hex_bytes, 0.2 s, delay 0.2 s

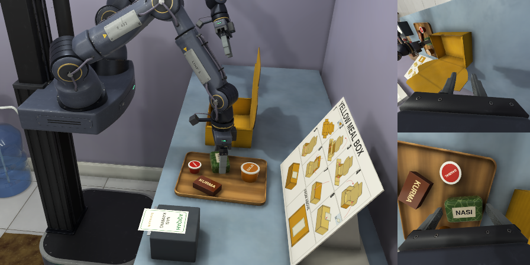R 80 759 1059, 0 100 0, -9 0 100, 104. L 126 575 1516, 22 77 -60, 28 54 80, 35. Base. Camera 1593, 1 53 85, 100 -2 0

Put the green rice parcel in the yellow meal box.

8037FC8027F680180017F800800800800800800ADA800800800
